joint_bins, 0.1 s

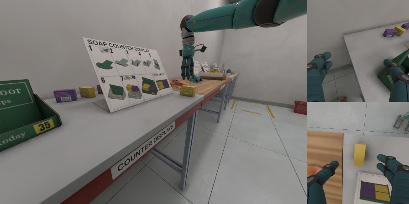R joints 84 82 -53 62 -97 101 70, 523 -565 119, -6 -13 -99, -33 94 -10, 88, tips 0 -53 145, 12 52 147, -12 52 147. L joints 48 77 -4 124 -118 76 -51, 555 301 200, 75 -15 -64, -19 -98 1, 120, tips 0 69 145, 12 -68 147, -12 -68 146. Torso joints 431. Base. Head -37 19. Camera 177 -56 159, 75 -57 -32, -60 -80 0

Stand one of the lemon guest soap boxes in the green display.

125 130 130 127 134 125 132 178 128 128 128 128 128 128 128 128 128 128 128 128 128 128 128 128 242 128 128 128 128 128 128 128 128 128 128 128 128 128 128 128
